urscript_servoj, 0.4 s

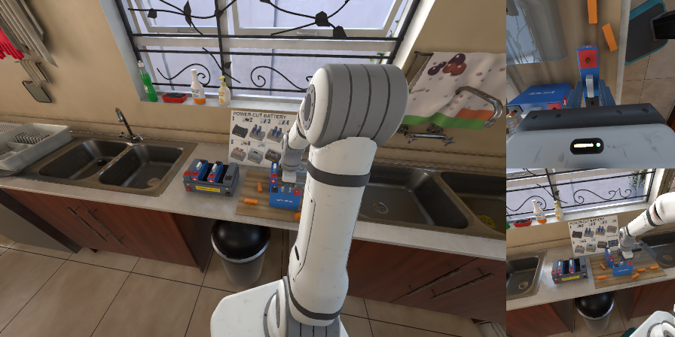R joints 19 14 122 0 44 96, 458 -134 120, 0 -1 -100, -91 41 0, 30. Torso joints 533. Base. Camera 5 128 673, 73 -19 -66, -26 -97 0
servoj([0.3237, 0.2453, 2.1238, -0.0063, 0.7697, 1.6714])
rq_move(186)
set_torso([0.533])
set_base([0.000, 0.000, 0.0000])

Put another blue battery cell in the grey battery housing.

servoj([0.3258, 0.2462, 2.1236, 0.0008, 0.7694, 1.6635])
rq_move(251)
